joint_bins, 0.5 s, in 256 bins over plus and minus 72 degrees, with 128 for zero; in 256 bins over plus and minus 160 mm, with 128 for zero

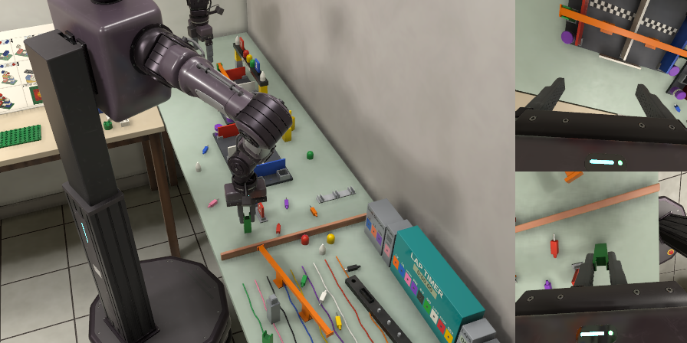R joints 45 89 -106 127 -34 -33 52, 185 -328 843, 0 0 -100, -85 53 0, 20. L joints 100 45 -125 76 -64 13 111, 548 346 973, 0 0 -100, -18 -98 0, 110. Torso joints 845. Base. Camera -514 -1220 1963, 49 59 -64, 75 -66 -3

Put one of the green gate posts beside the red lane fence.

139 118 143 141 91 126 161 22 128 128 128 127 128 128 128 255 128 128 128 128
